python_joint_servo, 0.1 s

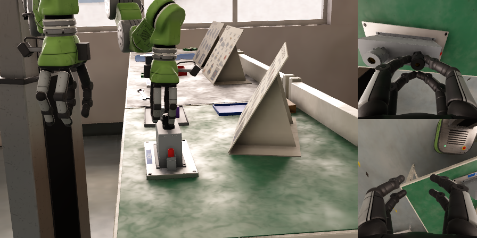R joints 49 -37 96 51 123 144 -23, 317 -471 207, 0 1 -100, -11 99 1, 52, tips 18 -34 147, 18 34 146, -18 34 147, -18 -33 146. L joints -49 5 39 64 59 -141 -134, 371 -156 124, -6 -3 -100, 52 -85 0, 21, tips 20 19 147, 18 -19 147, -18 -7 142, -18 4 142. Torso joints 787. Base. Camera 843 -1201 412, -37 90 -24, 93 37 -3
right.servo_j([0.861, -0.645, 1.682, 0.897, 2.146, 2.518, -0.401])
right.gripper.move(0.052)
right.move_thumb(0.018, -0.034, 0.147)
right.move_index(0.018, 0.034, 0.146)
right.move_middle(-0.018, 0.034, 0.147)
right.move_ring(-0.018, -0.033, 0.146)
left.servo_j([-0.848, 0.088, 0.688, 1.124, 1.028, -2.468, -2.333])
left.gripper.move(0.021)
left.move_thumb(0.020, 0.019, 0.147)
left.move_index(0.018, -0.019, 0.147)
left.move_middle(-0.018, -0.007, 0.142)
left.move_ring(-0.018, 0.004, 0.142)
torso.move(0.787)
base.move(0.000, 0.000, 0.000)

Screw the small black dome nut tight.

right.servo_j([0.863, -0.647, 1.683, 0.898, 2.147, 2.518, -0.403])
right.move_index(0.018, 0.034, 0.147)
right.move_ring(-0.018, -0.034, 0.146)
left.servo_j([-0.851, 0.087, 0.690, 1.125, 1.033, -2.475, -2.344])
left.gripper.move(0.006)
left.move_thumb(0.019, 0.001, 0.140)
left.move_index(0.020, 0.006, 0.136)
left.move_middle(-0.018, 0.005, 0.137)
left.move_ring(-0.018, -0.007, 0.136)
